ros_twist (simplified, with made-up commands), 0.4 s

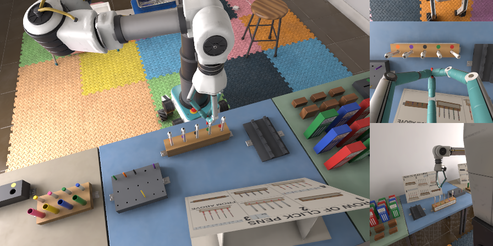R 487 -198 970, 0 0 -100, 62 79 0, 2, tips 0 -5 199, 6 4 199, -8 6 199. Camera 827 -406 1556, -50 20 -84, 43 90 -4

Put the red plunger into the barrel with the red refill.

twist: {linear: {x: -0.004, y: 0.132, z: -0.012}, angular: {x: 0.00, y: 0.00, z: 0.00}}
gripper: {position: 0.000}
thumb: {thumb_x: 0.000, thumb_y: 0.000, thumb_z: 0.000}
index: {index_x: 0.000, index_y: 0.000, index_z: 0.000}
middle: {middle_x: 0.000, middle_y: 0.000, middle_z: 0.000}
